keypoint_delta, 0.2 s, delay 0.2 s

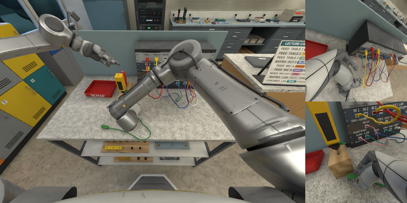R -161 536 415, -54 73 42, 62 1 78, 8, tips 15 30 135, 18 61 136, 7 48 68, -11 46 60. L -183 245 479, 85 42 -32, -1 -59 -81, 16, tips 15 -28 134, 16 -74 135, 7 -47 81, -11 -43 71. Base. Head 0 48. Camera 1412, 0 74 67, 100 0 0

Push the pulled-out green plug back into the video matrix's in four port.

R505456482511501515503501501t504532489i504473488m500500500r500501500 L500501501500502504500497497t500500501i500500500m500500500r500500499 E500499
